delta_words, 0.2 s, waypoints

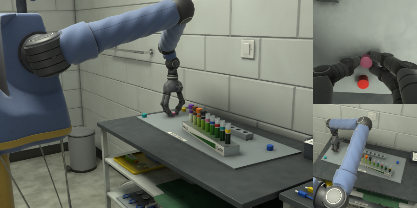R 79 491 1953, 0 100 0, -89 0 -45, 17, tips 0 -20 177, 15 19 179, -15 19 178. Camera 523, -1 22 97, 100 3 0

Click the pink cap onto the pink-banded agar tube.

R away 1 close 15t500508497i500494497m500494497
